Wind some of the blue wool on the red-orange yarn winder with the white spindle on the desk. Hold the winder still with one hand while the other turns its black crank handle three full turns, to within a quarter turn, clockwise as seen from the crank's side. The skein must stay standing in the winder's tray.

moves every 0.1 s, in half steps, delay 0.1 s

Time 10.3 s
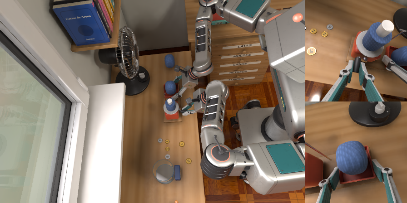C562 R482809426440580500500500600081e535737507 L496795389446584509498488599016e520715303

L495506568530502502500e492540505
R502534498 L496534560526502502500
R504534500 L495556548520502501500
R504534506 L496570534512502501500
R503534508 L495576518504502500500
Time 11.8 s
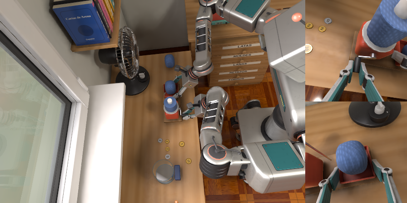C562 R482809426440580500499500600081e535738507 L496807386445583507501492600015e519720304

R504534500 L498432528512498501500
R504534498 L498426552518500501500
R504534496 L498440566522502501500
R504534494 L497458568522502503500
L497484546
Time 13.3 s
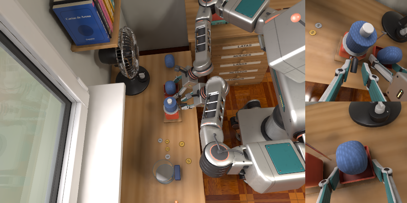C562 R482809426440580500500500600081e535737507 L496792396446582516499480598042e520716304

hold
hold
hold
R504500500 L502502498
R518480501 L514482495
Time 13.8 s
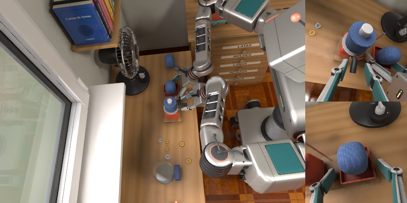C562 R482808426440580500500500600108e534736507 L496791396445582517500480598044e520716304

R534458500 L531456490
R550432501 L545430487
R558418500 L553416484
R560410500 L555408482e525430486
R558410500 L553406482
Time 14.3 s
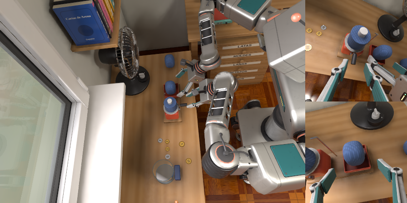C562 R491795426440580500499500600108e536730509 L504778393445582517500480598044e522708302

R552414500 L547412485
R542428499 L539428489
R524456500 L520456493
L508480497
R502498500
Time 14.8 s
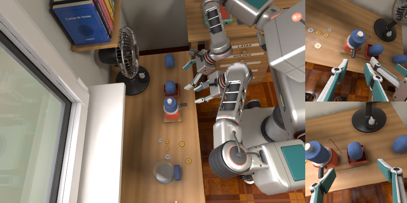C562 R500779426440580500499500600108e539718510 L513762390445582517500480598044e527695299

hold
R500500500
hold
hold
hold
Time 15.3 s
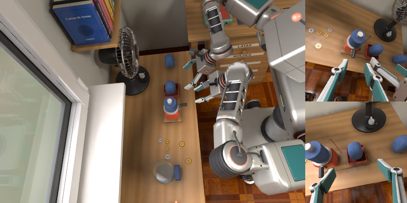C562 R501778426440580500500500600108e539718510 L513761390445582517500480598044e528695299

hold
L500502500
hold
hold
hold
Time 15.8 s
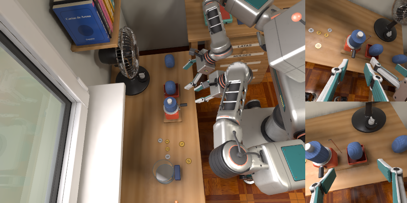C562 R501778426440580500500500600108e539718510 L513761390446582517500480598044e528695299

done
